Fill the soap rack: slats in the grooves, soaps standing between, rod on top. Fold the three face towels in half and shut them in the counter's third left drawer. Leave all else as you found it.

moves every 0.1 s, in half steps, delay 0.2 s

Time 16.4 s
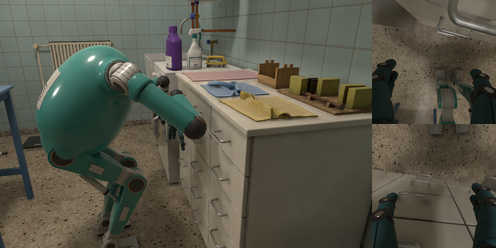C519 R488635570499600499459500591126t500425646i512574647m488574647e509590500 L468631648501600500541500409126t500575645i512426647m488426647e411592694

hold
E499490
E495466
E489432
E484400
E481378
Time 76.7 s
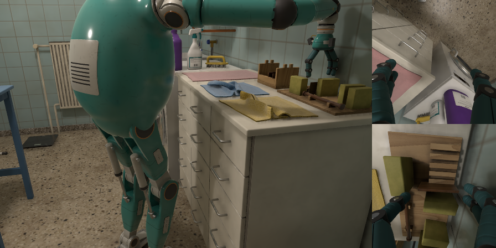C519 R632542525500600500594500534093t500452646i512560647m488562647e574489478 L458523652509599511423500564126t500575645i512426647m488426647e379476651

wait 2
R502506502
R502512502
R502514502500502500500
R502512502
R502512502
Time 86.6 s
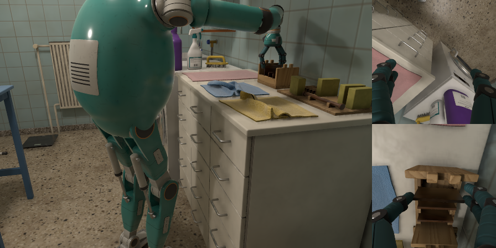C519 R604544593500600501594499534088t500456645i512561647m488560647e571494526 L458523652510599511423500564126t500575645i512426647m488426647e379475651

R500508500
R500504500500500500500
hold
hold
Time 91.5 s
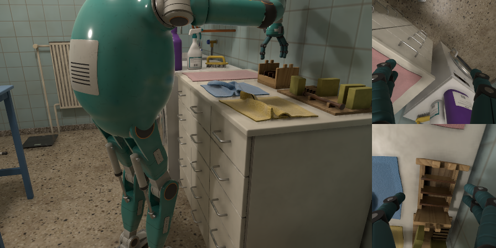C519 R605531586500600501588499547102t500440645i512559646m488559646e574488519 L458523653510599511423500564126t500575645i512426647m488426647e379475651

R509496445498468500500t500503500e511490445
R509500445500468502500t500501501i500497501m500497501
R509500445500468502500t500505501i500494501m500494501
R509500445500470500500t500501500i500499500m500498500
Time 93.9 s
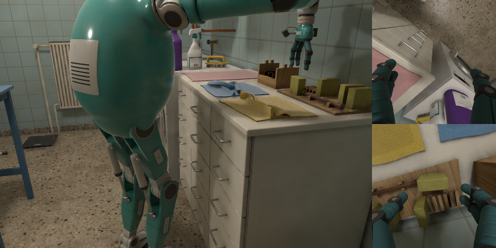C519 R613534526500600500498500600094t500444646i512555647m488554647e570478465 L458523653509599511423500564126t500575645i512426647m488426647e379476651

R506540499500512500500
R506540499500512500500
R502534500
R500528500
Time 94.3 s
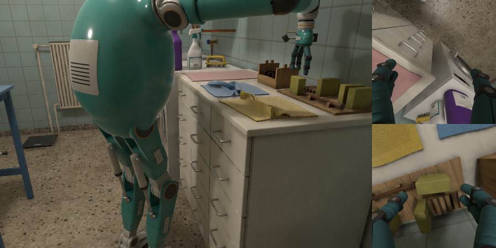C519 R614541526500600500506500600094t500444646i512555647m488554647e570481466 L458523652509599511423500564126t500575645i512426647m488426647e379476651

R500524500
R500522500
R500514500
hold
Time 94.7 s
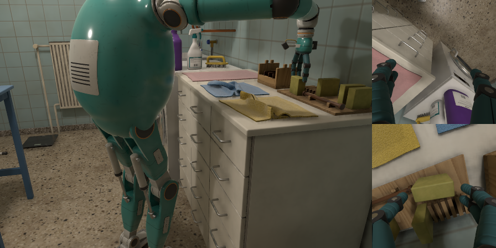C519 R614546526500600500507500600094t500444646i512555647m488554647e571483466 L458523652510599511423500564126t500575645i512426647m488426647e379476651

hold
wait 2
Rt500510500i500492500m500507500
Rt500513501i500487501m500506500
Rt500512501i500487501
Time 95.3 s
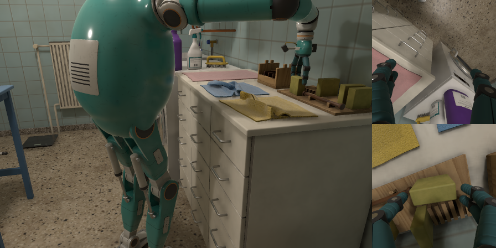C519 R614548526500600500507500600092t500445646i512554647m488555647e571483466 L458523652509599511423500564126t500575645i512426647m488426647e379476651

Rt500509500i500489500m500505500
Rt500507499i500493499
Rt500507499i500492499m500505500
Rt500508499i500490499m500505500
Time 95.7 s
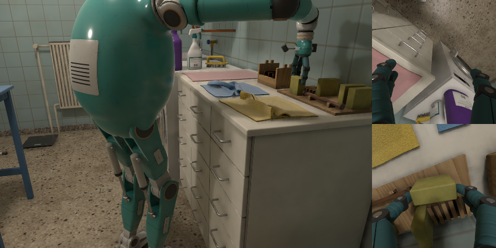C519 R614548526500600500507500600080t500456646i512543648m488562647e571483466 L458523652509599511423500564126t500575645i512426647m488426647e379476651

Rt500510499i500487499m500505500
Rt500511498
Rt500512498
hold
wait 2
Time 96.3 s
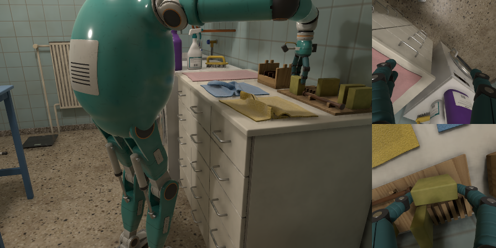C519 R614548526500600500507500600081t500459645i512544647m488569647e571483466 L458523652509599511423500564126t500575645i512426647m488426647e379476651

R500484500
R500470500
R500462500
R498462500
R498462500
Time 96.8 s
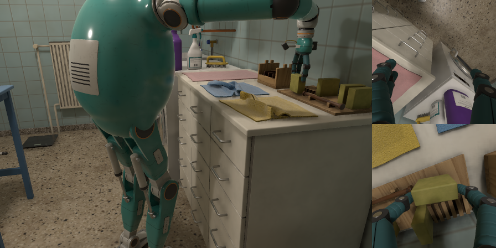C519 R614545526500600501507499600081t500459645i512544647m488569647e570482466 L458523652509599511423500564126t500575645i512426647m488426647e379476651

R498462502500502500500
R497454512500512500500
R492446523500524500500
R489442529500528500500
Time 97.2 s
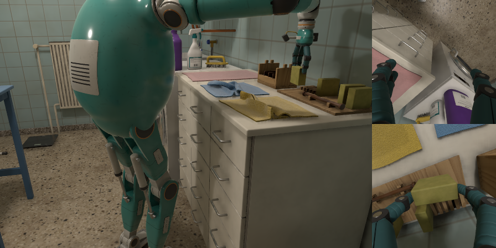C519 R614536526500600500509500600081t500459645i512544647m488569647e570479466 L458523652509599511423500564126t500575645i512426647m488426647e379476651

R489444531500528500500e508488525
R490456537500530502500
R492472545500530502500
R493484550500530500500
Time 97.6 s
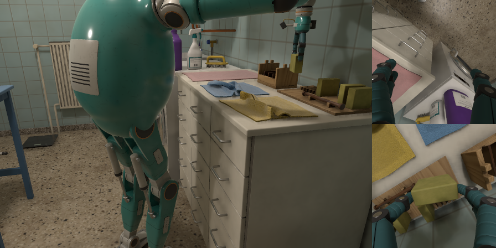C519 R612524533501600500529500596081t500459645i512544647m488569647e572477472 L458523652510599511423500564126t500575645i512426647m488426647e379475651

R495482552500530500500
R493482552500532500500
R493482552500532500500
R493488558500534500500
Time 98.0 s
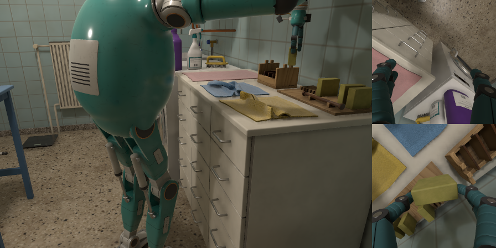C519 R611520543500600500550500587081t500459645i512544647m488569647e575479482 L458523652509599511423500564126t500575645i512426647m488426647e379475651

R492494566502536500500e507498557
R493498570502536500500e504492559
R493498570500536498500e502494562
R491498569500538498500e500500566
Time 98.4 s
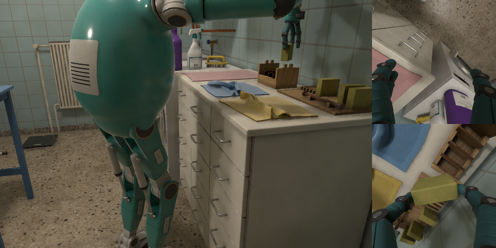C519 R610518554500600500568500573081t500459645i512544647m488569647e577480491 L458523652509599511423500564126t500575645i512426647m488426647e379475651

R491496569500538500500e498502566
R491498569502536500500e494500568
R491500569502536500500e491500569
R493492570502538498500
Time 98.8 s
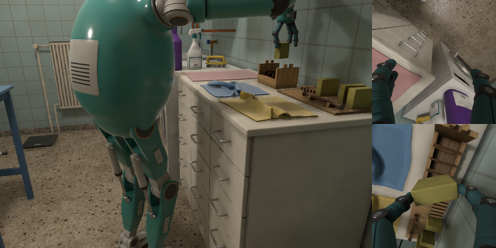C519 R608517569500600500586500551081t500459645i512544647m488569647e577479505 L458523653510599511423500564126t500575645i512426647m488426647e379475651

R492502566500536500500
R493504554500526500500
R496508538500516500500
R497510528500512498500
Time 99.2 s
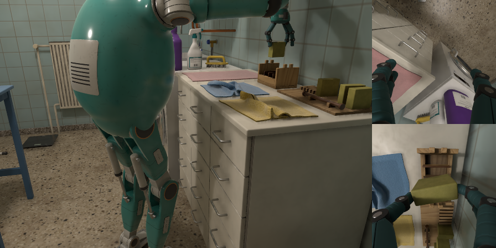C519 R607518584500600500596500526081t500459645i512544647m488569647e574479520 L458523652509599511423500564126t500575645i512426647m488426647e379476651

R498510526502512498500
R497510528500512500500
R495510528500512500500
R496504518
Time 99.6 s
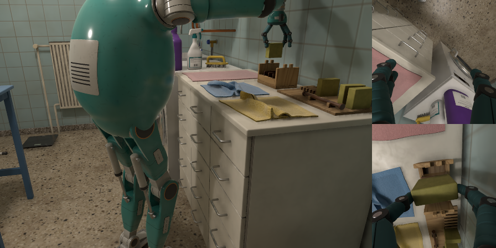C519 R606520591500600500599500515081t500459645i512544647m488569647e572479528 L458523652509599511423500564126t500575645i512426647m488426647e379476651

R500502504
hold
hold
R500510500
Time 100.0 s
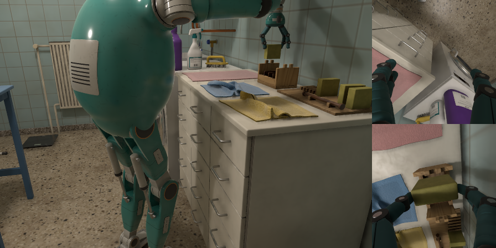C519 R606521595500600500599500510081t500459645i512544647m488569647e570479532 L458523653509599511423500564126t500575645i512426647m488426647e379476651

R500522502
R500528500
R502526500
R502526500
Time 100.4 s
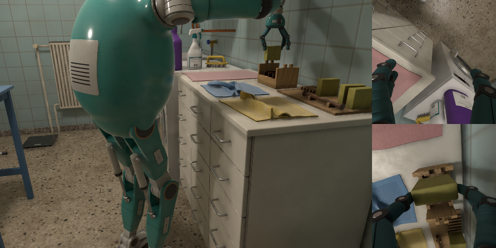C519 R606524595500600500599500510081t500459645i512544647m488569647e570481531 L458523653509599511423500564126t500575645i512426647m488426647e379476651

R500526502
R498526500
R500526500
R500524500
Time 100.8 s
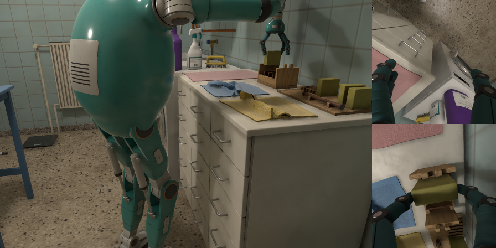C519 R606529595500600500599500510081t500459645i512544647m488569647e570484531 L458523652509599511423500564126t500575645i512426647m488426647e379476651

R500526500
R500526500
R500526500
R500524500
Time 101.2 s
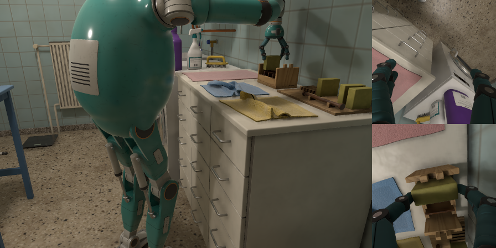C519 R606536595500600500599500510081t500459645i512544647m488569647e571488530 L458523652509599511423500564126t500575645i512426647m488426647e379476651

R500524500
R500522500
R500520500
R500520500
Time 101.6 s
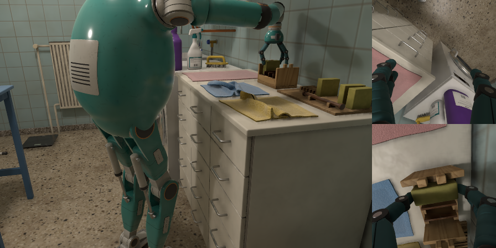C519 R606541595500600500599500510081t500459645i512544647m488569647e570490530 L458523652509599511423500564126t500575645i512426647m488426647e379476651

R500518500
R500516500
R500512502
R500508500
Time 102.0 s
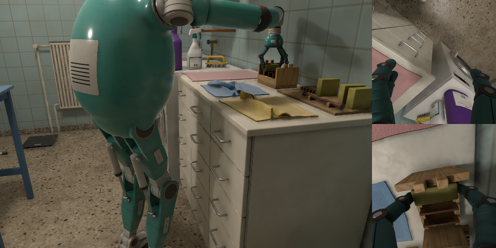C519 R606546595500600500600500510081t500459645i512544647m488569647e570492530 L458523653509599511423500564126t500575645i512426647m488426647e379476651

hold
hold
hold
hold
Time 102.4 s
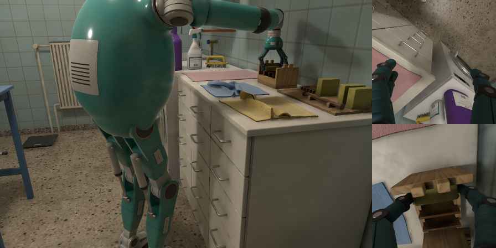C519 R606547595500600500599500510081t500459645i512544647m488569647e570493530 L458523653509599511423500564126t500575645i512426647m488426647e379476651

Rt500487500i500510500
Rt500484499i500513499
hold
Rt500493499i500511499
Rt500502500i500506500
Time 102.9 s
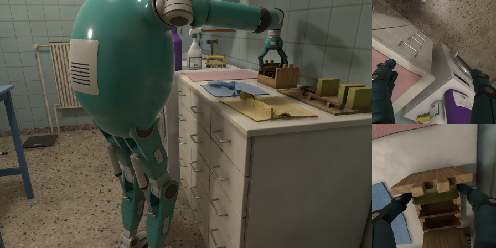C519 R606547595500600500599500510099t500446645i512554647m488569647e570493530 L458523652510599511423500564126t500575645i512426647m488426647e379476651

Rt500505501
Ri500503501
Rt500504500i500504500
Rt500504500i500504500
Ri500505500
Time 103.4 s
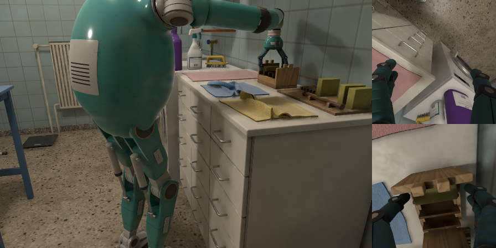C519 R606547595500600500599500510099t500450645i512562647m488569647e570493530 L458523652509599511423500564126t500575645i512426647m488426647e379476651

hold
Ri500504500
R500498500i500503500
R500484500
R500466500
R500456500t500501500e504472500
R500458500
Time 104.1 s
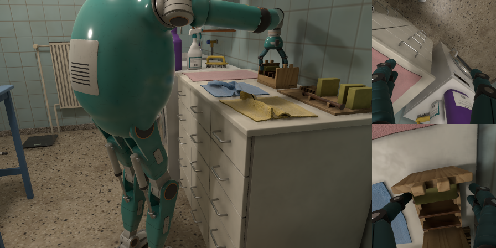C519 R606546595500600500599500510100t500452645i512569647m488569647e570492530 L458523652509599511423500564126t500575645i512426647m488426647e379476651

R500458498
R500460498
R500476500
R500492500
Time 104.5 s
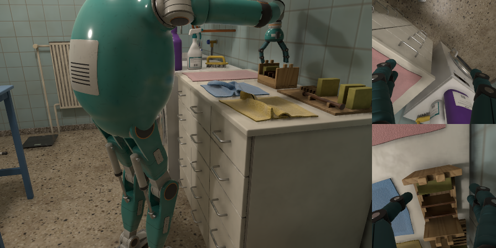C519 R606537595500600500599500510099t500453645i512569647m488569647e571487530 L458523652509599511423500564126t500575645i512426647m488426647e379476651

hold
hold
R511486467500498500500
R520474434500494500500
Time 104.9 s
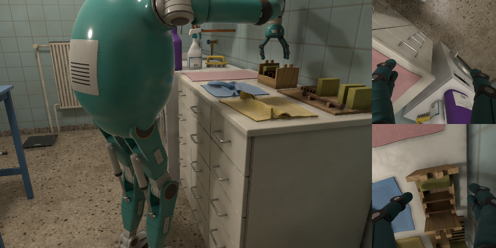C519 R606534595500600500599500510099t500453645i512569647m488569647e571486530 L458523653509599511423500564126t500575645i512426647m488426647e379476651

R528480416500494500500
R526494418500494502500
R526502420500494502500
R525502422500494500500
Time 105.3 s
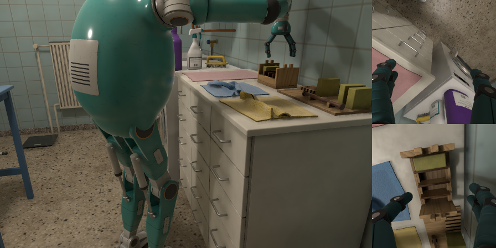C519 R610530582501600500599499514099t500453645i512569647m488569647e574485519 L458523652510599511423500564126t500575645i512426647m488426647e379475651

R526502420500494500500
R526500420500494500500e504488432
R526500420500494500500e502486434
R526500420498494500500e500488438
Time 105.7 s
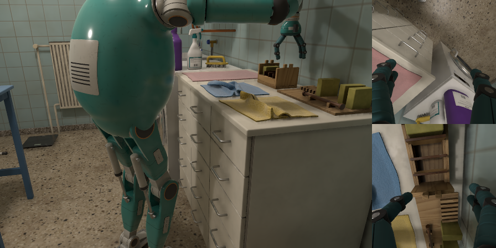C519 R615530565500600501598500518099t500453645i512569647m488569647e577486504 L458523653510599511423500564126t500575645i512426647m488426647e379476651

R523504422498494502500
R525500422500494502500
R526500420500496500500
R526502420500496500500
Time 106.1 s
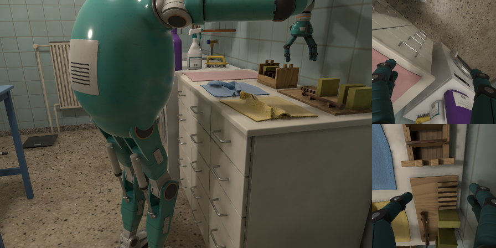C519 R620531548500600500597500523099t500453645i512569647m488569647e577483490 L458523653509599511423500564126t500575645i512426647m488426647e379476651

R526502420500494500500
R525502422500494500500
R523514432
R521524446
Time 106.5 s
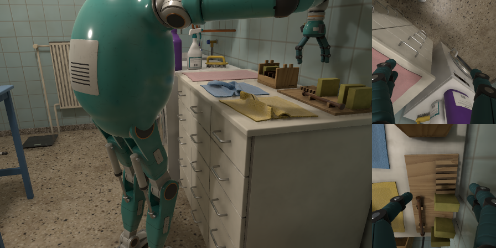C519 R626531530500600500596500527099t500453645i512569647m488569647e575481478 L458523652510599511423500564126t500575645i512426647m488426647e379476651

R521530452
R520528456
R513518471
hold
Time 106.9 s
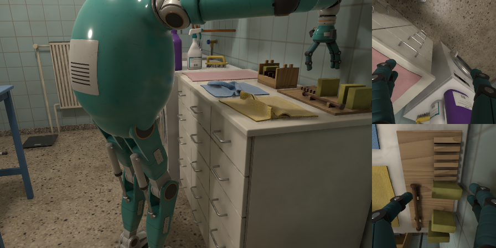C519 R631536517500600500596500527099t500453645i512569647m488569647e572480471 L458523653510599511423500564126t500575645i512426647m488426647e379476651

hold
hold
hold
R502510502
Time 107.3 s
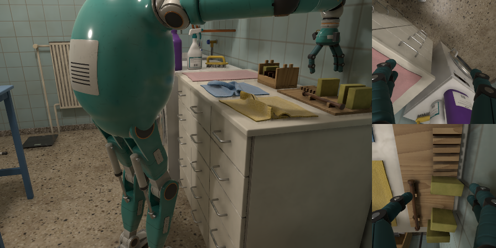C519 R631537516500600500596500527099t500453645i512569647m488569647e572480470 L458523653509599511423500564126t500575645i512426647m488426647e379476651

R506520503
R508524503
R506522503
R502520502
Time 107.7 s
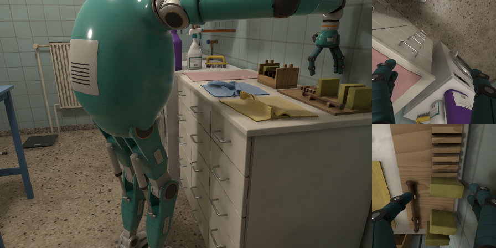C519 R632540516500600500596500527099t500453645i512569647m488569647e573482471 L458523652509599511423500564126t500575645i512426647m488426647e379476651

R500518502
R500518500
R502518500
R500518500
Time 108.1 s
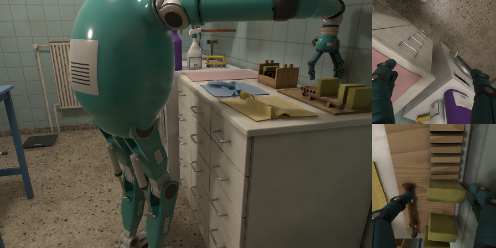C519 R632544517500600500596500527099t500453645i512569647m488569647e573483472 L458523652510599511423500564126t500575645i512426647m488426647e379476651

R500516500
R500510500
hold
hold
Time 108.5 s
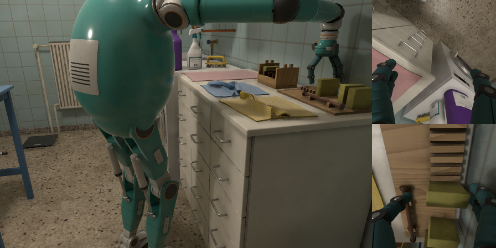C519 R632547517500600500596500527099t500453645i512569647m488569647e573485472 L458523652509599511423500564126t500575645i512426647m488426647e379476651

Rt500506499m500498499
Rt500516500m500498500
Rm500498500
Rt500515499m500496500
Rt500514499
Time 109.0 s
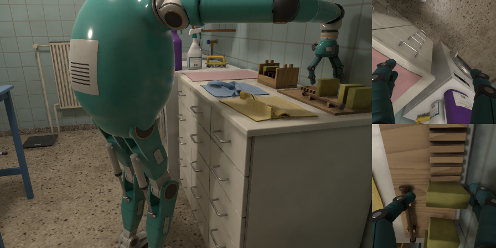C519 R633548517500600500596500527087t500465645i512569647m488567647e573485472 L458523652509599511423500564126t500575645i512426647m488426647e379476651

Rt500513499
Rt500511499m500496500
Rt500511499m500496500
Rt500512498m500494501
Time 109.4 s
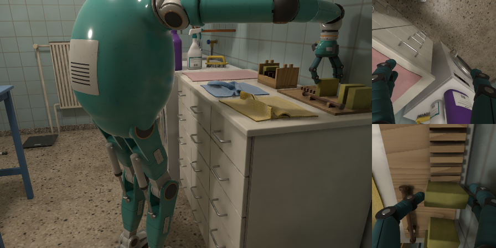C519 R633548517500600500596500527073t500477645i512569647m488565646e573485472 L458523652509599511423500564126t500575645i512426647m488426647e379476651

Rt500512497m500491501
Rt500513496m500488502
Rt500513496
R500498500t500513495m500486503
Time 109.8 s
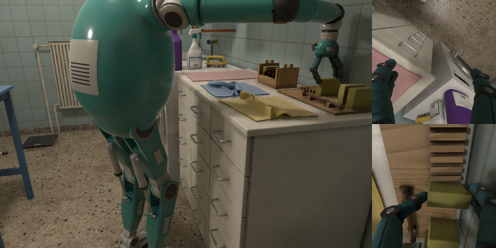C519 R632548517500600500596500527069t500482645i512569647m488568645e573485472 L458523652509599511423500564126t500575645i512426647m488426647e379476651

R500488500
R500476500
R500468500
R496464500
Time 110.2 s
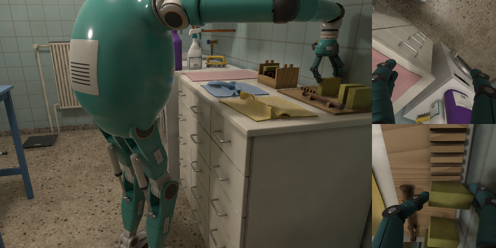C519 R632546517500600500596500527068t500485644i512569647m488570644e573485472 L458523652509599511423500564126t500575645i512426647m488426647e379476651

R490452503
R483438508
R479430512e495464493
R477432514
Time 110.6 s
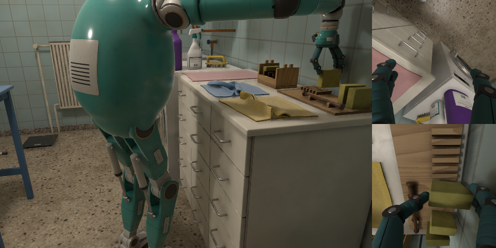C519 R631537517500600500596500527068t500485644i512569647m488570644e573482471 L458523652509599511423500564126t500575645i512426647m488426647e379476651

R475448530500498500500
R471470548500492500500
R472476558500490500500
R472474558500490500500
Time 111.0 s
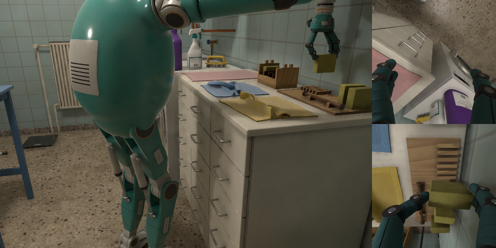C519 R625524524500600500595500530068t500485644i512569647m488570644e572476472 L458523652509599511423500564126t500575645i512426647m488426647e379476651

R470476559500490500500
R470478559500492500500
R468484563
R467492569500498500500
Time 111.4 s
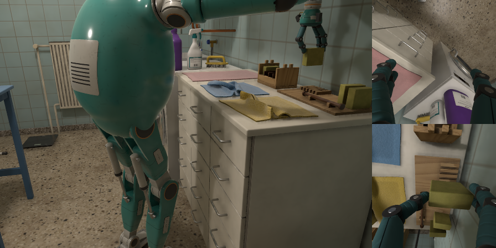C519 R620520535500600500593500536068t500485644i512569647m488570644e574477477 L458523652509599511423500564126t500575645i512426647m488426647e379475651

R469498571
R469498571
R467498573
R469498571
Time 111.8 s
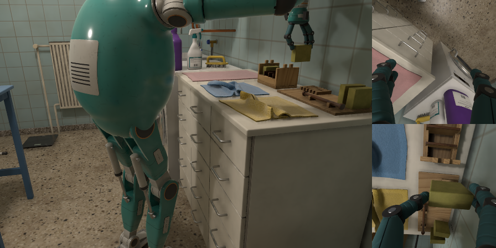C519 R614519549500600500593500537068t500485644i512569647m488570644e576479486 L458523653509599511423500564126t500575645i512426647m488426647e379475651

R477504554
R484510537
R489512529
R491512527
